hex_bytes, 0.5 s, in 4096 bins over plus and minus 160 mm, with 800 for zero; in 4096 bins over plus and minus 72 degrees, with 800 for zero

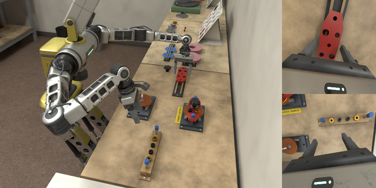R -6 686 870, 34 94 -4, -11 0 -99, 80. L 268 808 1444, -7 96 -28, -97 0 24, 78. Base. Camera 1639, 1 56 83, 100 -1 0

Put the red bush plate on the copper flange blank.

8008008008008008004528108027C580280E8018DF800800800
